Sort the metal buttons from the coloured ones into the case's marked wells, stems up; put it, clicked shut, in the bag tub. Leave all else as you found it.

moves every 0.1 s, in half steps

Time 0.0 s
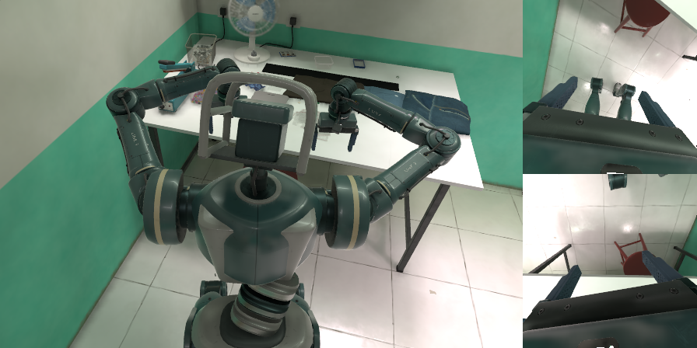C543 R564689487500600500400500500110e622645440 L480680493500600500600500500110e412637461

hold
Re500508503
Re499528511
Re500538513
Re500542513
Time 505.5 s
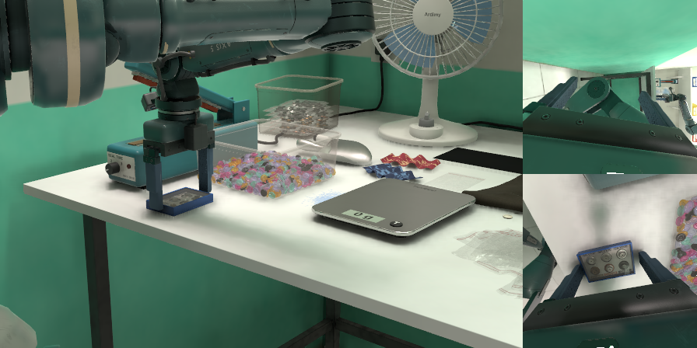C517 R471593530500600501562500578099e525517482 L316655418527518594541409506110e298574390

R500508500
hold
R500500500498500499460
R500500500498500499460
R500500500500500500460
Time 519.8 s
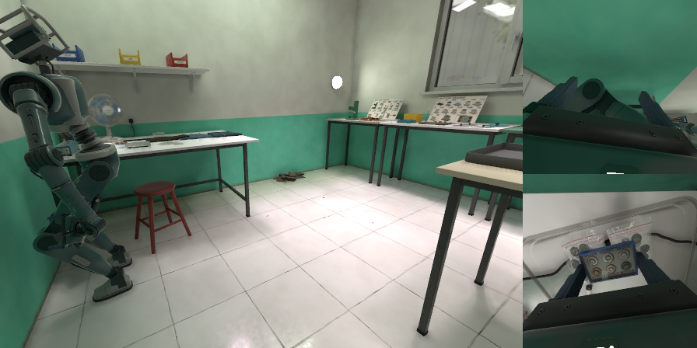C517 R116555711494600506436491577088e172485656 L270622460402518512488409539110e300540448

hold
hold
hold
hold
hold
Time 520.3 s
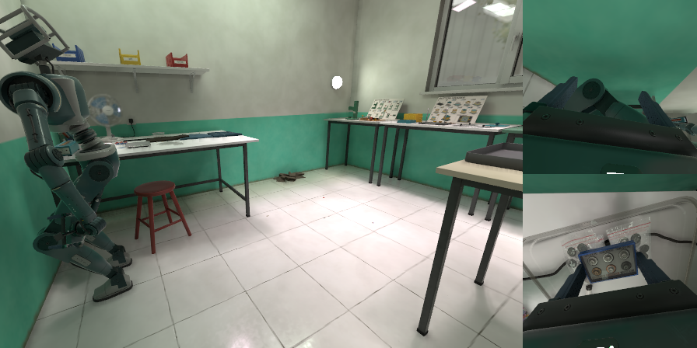C517 R116555711494600507436491577088e172485656 L270622460402518512488409539110e300540448

hold
hold
hold
hold
hold
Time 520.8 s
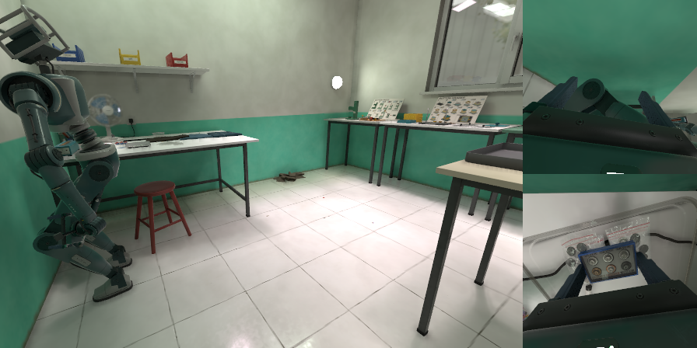C517 R116555711494600507436491577088e172485656 L270622460402518512488409539110e300540448

hold
hold
hold
hold
hold
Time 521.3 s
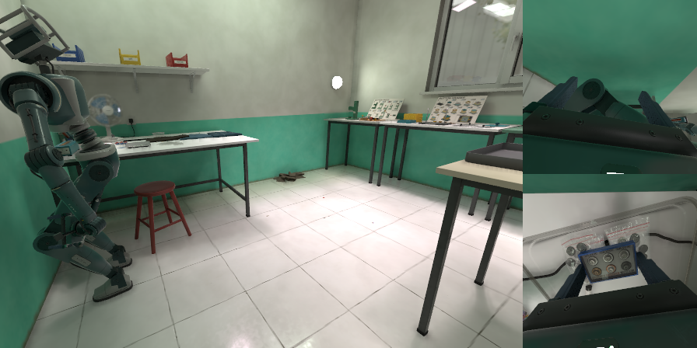C517 R116555711494600507436491576088e172485656 L270622460402518512488409539110e300540448

hold
hold
hold
hold
hold
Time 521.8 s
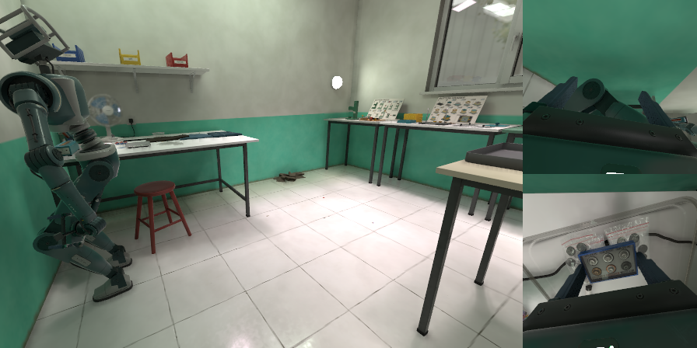C517 R116555711494600507436491577088e172485656 L270622460402518512488409539110e300540448

hold
hold
hold
hold
hold
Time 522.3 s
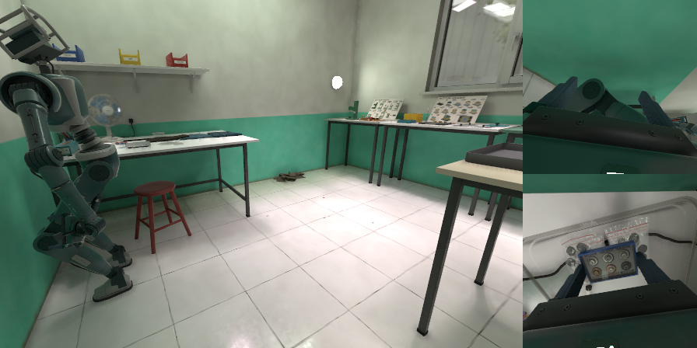C517 R116555711494600507436491577088e172485656 L270622460402518512488409539110e300540448

hold
hold
hold
hold
hold
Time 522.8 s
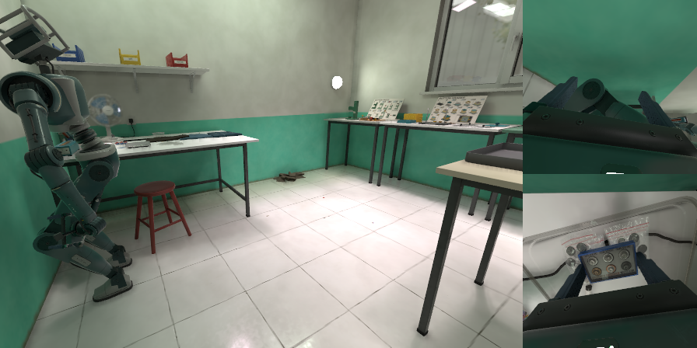C517 R116555711494600507436491577088e172485656 L270622460402518512488409539110e300540448

hold
hold
hold
hold
hold
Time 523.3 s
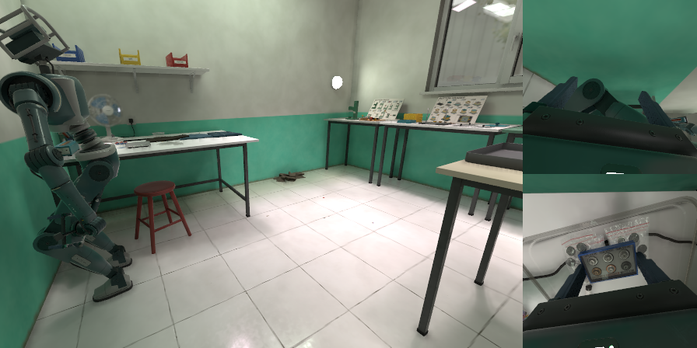C517 R116555711494600507436491577088e172485656 L270622460402518512488409539110e300540448

hold
hold
hold
hold
R500502498500500500510
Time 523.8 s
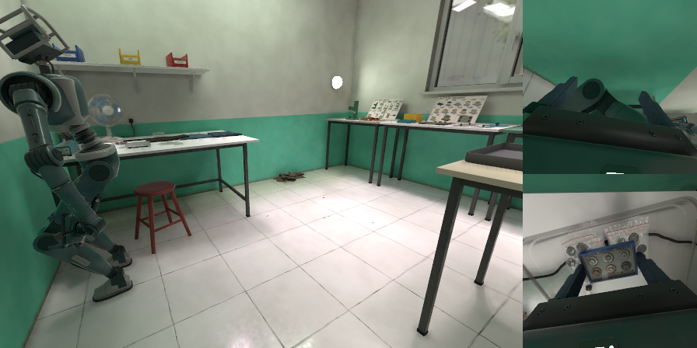C517 R116555711494600507436491577088e172485656 L270622460402518512488409539110e300540448

R500500498
hold
R500496500
R500480502
R500462502
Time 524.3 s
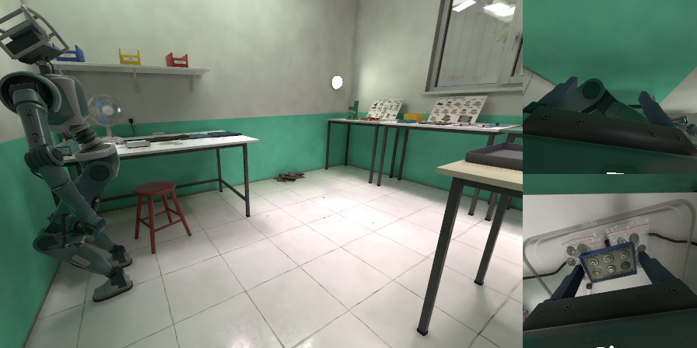C517 R116553711494600507436491577098e173484657 L270622460402518512488409539110e300540448

R502440500
R500424498502498502500
R502414500504500502500
R502418500504500502500
R500448500e512494505
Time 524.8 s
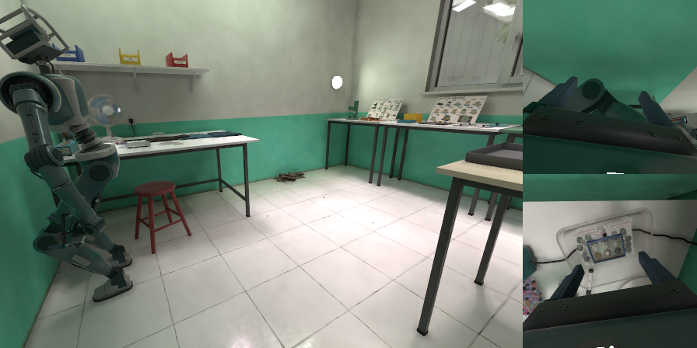C517 R116534711492599509436488576098e180478660 L270622460402518512488409539110e300540448

R500482500
R498500500500500500500
hold
hold
hold
